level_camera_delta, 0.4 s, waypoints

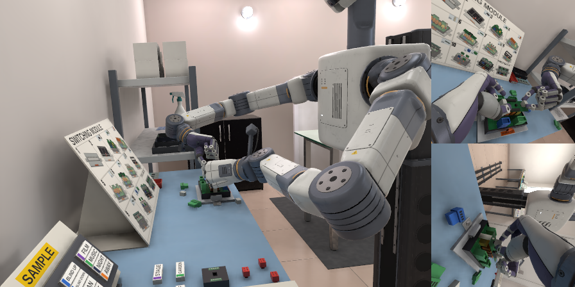R -32 267 1060, 14 62 -77, 99 -3 15, 2, tips 16 34 124, 16 58 126, 7 45 64, -10 43 56, -22 42 51. L -20 260 960, -17 36 92, 98 3 17, 11, tips 15 -28 125, 15 -65 125, 6 -43 74, -10 -40 66, -21 -39 60. Base. Camera 351, -1 18 98, 100 6 0

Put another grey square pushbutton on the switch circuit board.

R500501500500500500503t500497500i499503500m500500500r500499501l500500500 L500500500500500500499t500500500i500500500m500500500r500500500l500500500 B500500500
